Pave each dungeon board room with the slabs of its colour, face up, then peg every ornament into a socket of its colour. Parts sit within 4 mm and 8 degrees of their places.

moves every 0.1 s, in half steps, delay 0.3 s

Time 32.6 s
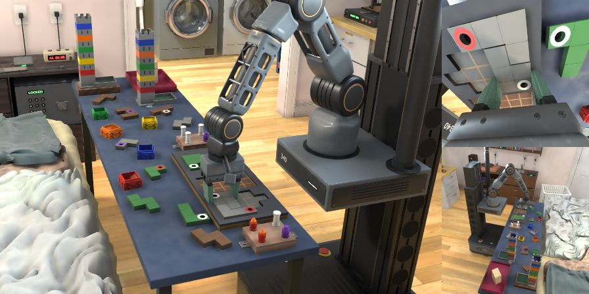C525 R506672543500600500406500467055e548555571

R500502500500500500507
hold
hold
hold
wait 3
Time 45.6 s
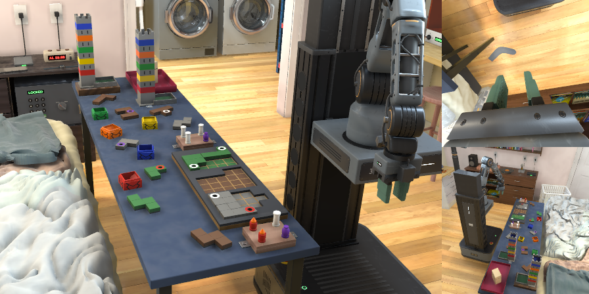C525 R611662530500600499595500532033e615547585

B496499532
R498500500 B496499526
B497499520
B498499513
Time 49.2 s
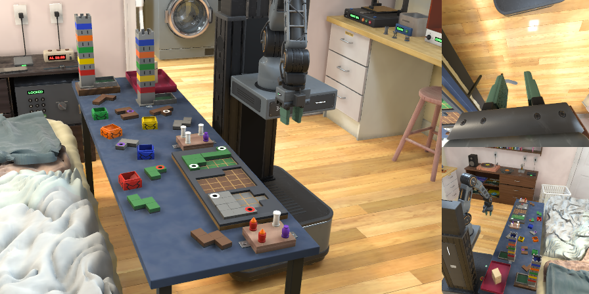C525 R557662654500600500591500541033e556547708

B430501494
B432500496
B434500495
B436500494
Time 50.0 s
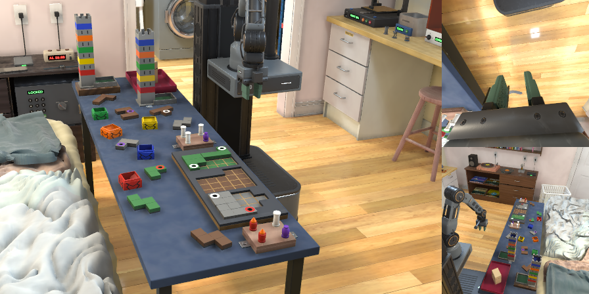C525 R530662708500600499592500538033e531547762

B455500496
B459500496
B464500496
B469500496
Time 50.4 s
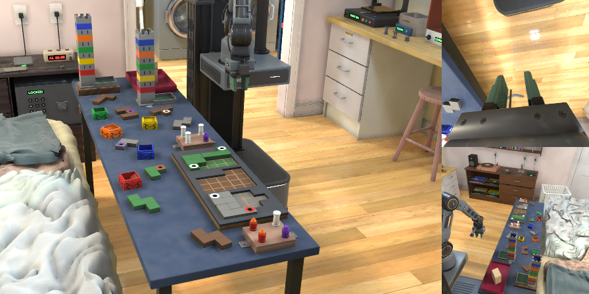C525 R521662727500600499593500537033e522547781

B474500497
B479500498
B484500499
B490500499
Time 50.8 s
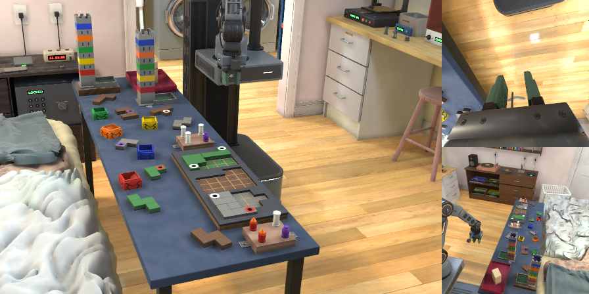C525 R515662740500600499593500536033e517547794

B495500500
hold
hold
R500498500500500500539
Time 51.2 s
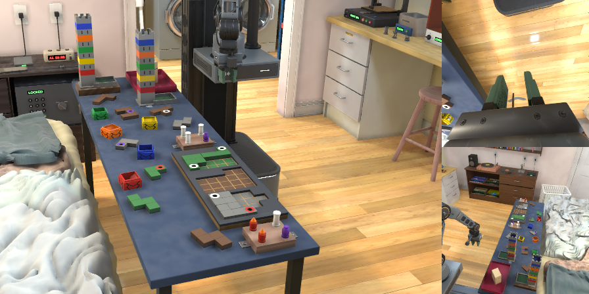C525 R513662745500600499593500536033e515547799

R496484506
R487466513500502500500
R468446530500506500500
R449434546500508500500
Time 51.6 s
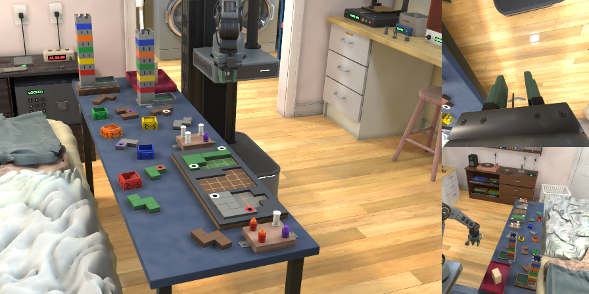C525 R513661745500600499593500536036e515547800

R427448565500510500500
R412474580502514500500
R401492587502516500500
R393496590500516502500
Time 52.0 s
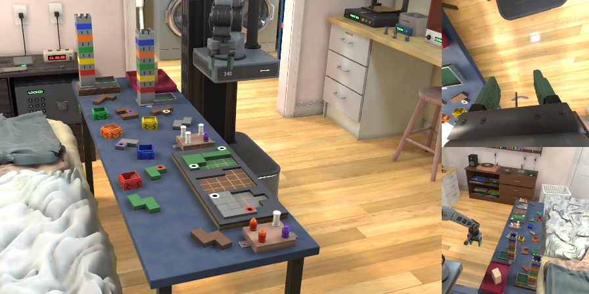C525 R502649754500600499595500531072e513542816

R389500586500516502500
R386500580502516502500
R381502568502516502500
R374502557502516502500
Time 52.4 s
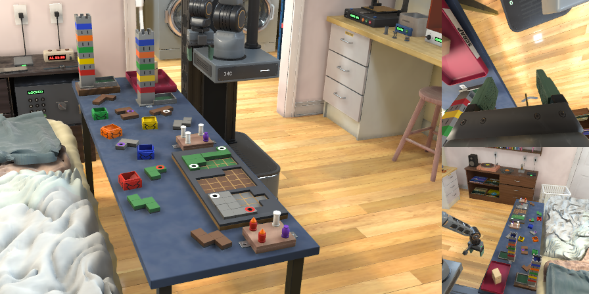C525 R481648773500600499598500519072e513541826

R367502534502514500500
R365500510502514500500
R369502476502516502500
R378502447502516502500
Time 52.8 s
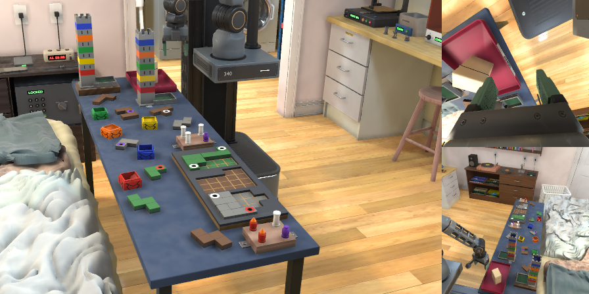C525 R455648785501600499600499508072e505542822

R390504418502516502500
R403508401500516502500
R416516388500516502500
R426526380500516502500
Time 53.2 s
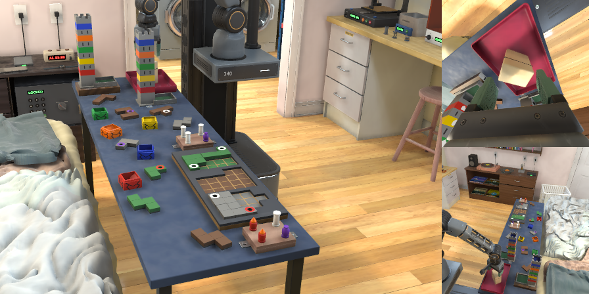C525 R429648775501600500600499496072e487549812

R433536377500516502500
R439542375500516500500
R446546382498514500500
R454546394498512502500
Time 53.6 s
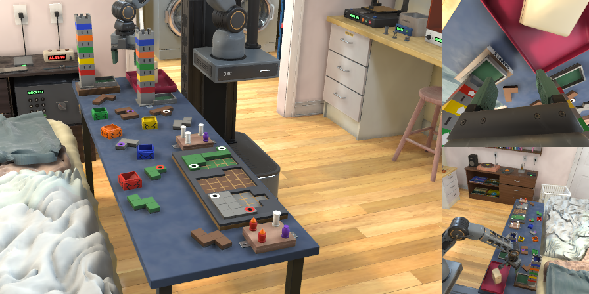C525 R412652751500600500599500485072e472564796

R466544419498510502500
R478544444
R488542469500504502500
R497538486
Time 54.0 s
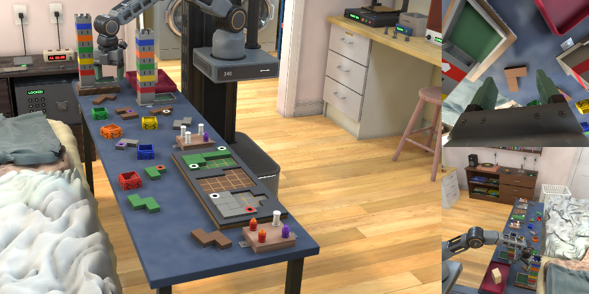C525 R402661730500600500597500476072e463586783

R500528496
R500518500498500500500
R500508500
hold
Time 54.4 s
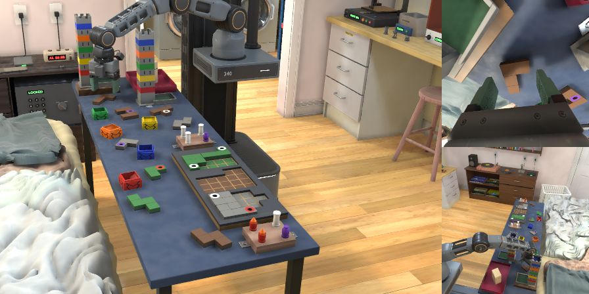C525 R401669726500600501597500474072e461594780

hold
R500500500
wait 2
R500506498
R502512496
R502518496
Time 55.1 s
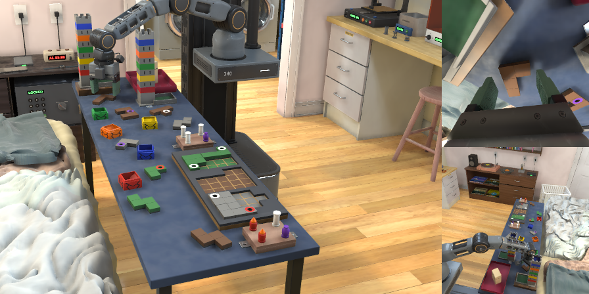C525 R401670726500600500597500474072e461595780

R500518498500500500472
R498516500
R500512500
hold
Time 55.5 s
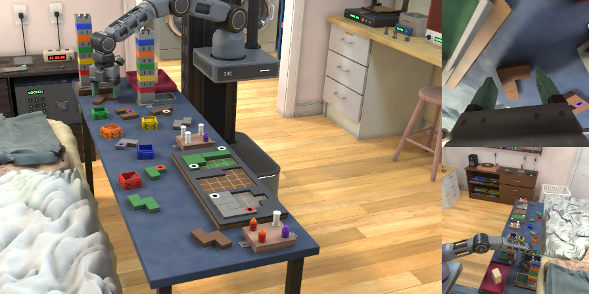C525 R401673725500600500597500474072e461597779

hold
hold
hold
R500486500500500500490
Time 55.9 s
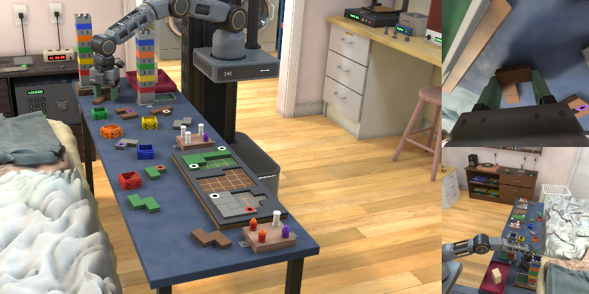C525 R401674725500600500597500474055e461597779

R502466502
R507438511500508500500
R517416521500518500500
R531406542500534500500
R549408566500550500500
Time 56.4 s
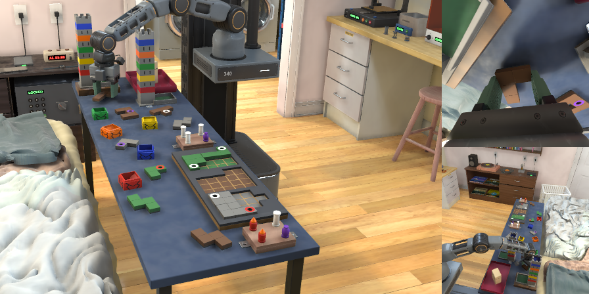C525 R402668726500600500596500472055e462592780

R568424587502566500500
R581442598502578498500
R591470599500584498500
R602490592500586498500
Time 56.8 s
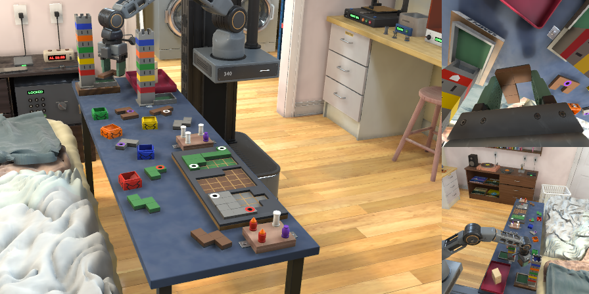C525 R412649739499600500581500441055e471568791

R615500573502586498500
R623502545502584498500
R626510503500584500500
R623518465500584500500
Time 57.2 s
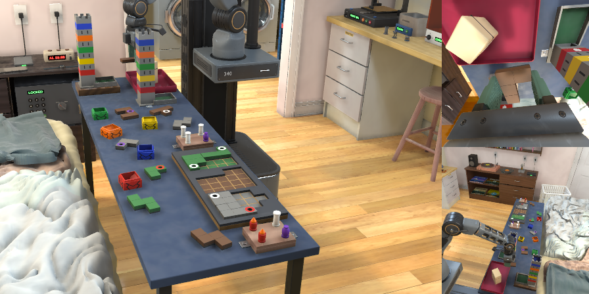C525 R433646757500600500531500405055e487551805

R611524430500586498500
R599526409500586498500
R588526394500584500500
R582526390498582500500
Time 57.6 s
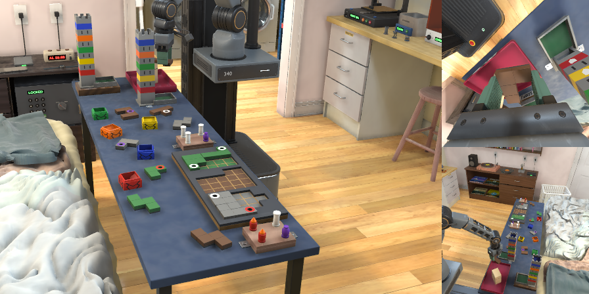C525 R458649752499600500470500405055e498547805

R567526401498572500500
R552526416498560500500
R536520440498544498500
R523512462498526498500
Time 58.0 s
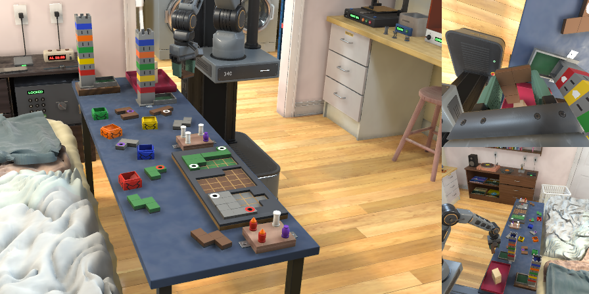C525 R475654731499600500422500437055e501552792

R511506481500512500500
hold
hold
hold
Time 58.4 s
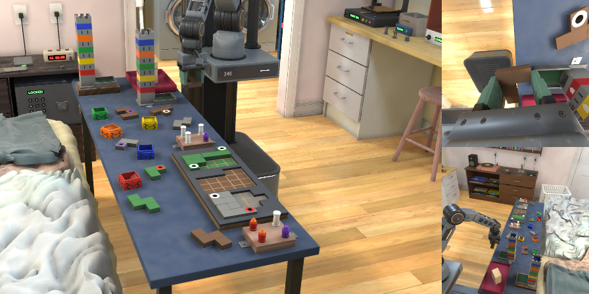C525 R481657721500600500410500456055e502556785

B501500499
B506500499
B513500498
R502500498 B520500498
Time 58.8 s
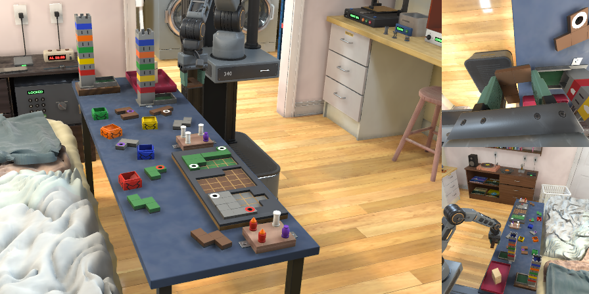C525 R481657721500600500410500456055e502556785

B526500498
B532500497
B539500496
B545500495
